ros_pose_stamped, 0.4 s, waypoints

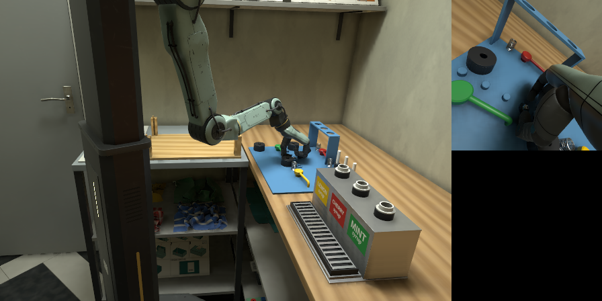R 631 50 12, 0 0 -100, 86 -51 0, 12, tips 22 34 129, 23 79 131, 8 52 89, -13 48 80. Base. Camera -309 -800 533, 53 77 -37, 83 -56 3
pose: {position: {x: 0.6311, y: 0.0496, z: 0.0116}, orientation: {x: -0.869, y: -0.495, z: -0.002, w: 0.001}}
gripper: {position: 0.0121}
thumb: {thumb_x: 0.0221, thumb_y: 0.0341, thumb_z: 0.1289}
index: {index_x: 0.0232, index_y: 0.0786, index_z: 0.1306}
middle: {middle_x: 0.0079, middle_y: 0.0521, middle_z: 0.0891}
ring: {ring_x: -0.0134, ring_y: 0.0485, ring_z: 0.0797}
base: {forward: 0.0000, left: 0.0000, turn_left: 0.000}

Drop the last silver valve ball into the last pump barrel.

pose: {position: {x: 0.6309, y: 0.0500, z: 0.0106}, orientation: {x: -0.869, y: -0.495, z: -0.003, w: 0.000}}
gripper: {position: 0.0074}
thumb: {thumb_x: 0.0221, thumb_y: 0.0382, thumb_z: 0.1289}
index: {index_x: 0.0237, index_y: 0.0741, index_z: 0.1306}
middle: {middle_x: 0.0078, middle_y: 0.0522, middle_z: 0.0893}
ring: {ring_x: -0.0134, ring_y: 0.0484, ring_z: 0.0792}
base: {forward: 0.0002, left: 0.0000, turn_left: 0.000}
